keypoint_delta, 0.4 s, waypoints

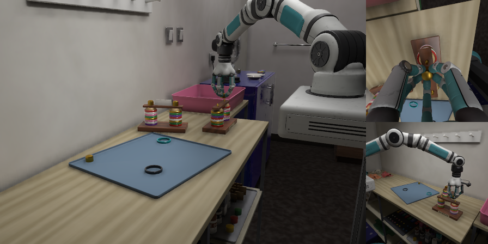R 193 287 1547, 0 100 0, 7 0 -100, 22, tips 0 -19 145, 18 -6 146, 11 16 146, -11 16 146, -18 -5 146. Base. Camera 443, 0 27 96, 100 0 0

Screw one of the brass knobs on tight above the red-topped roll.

R508504513501501485498501515t500506497i490504495m494490494r505494496l511503494 B500500500
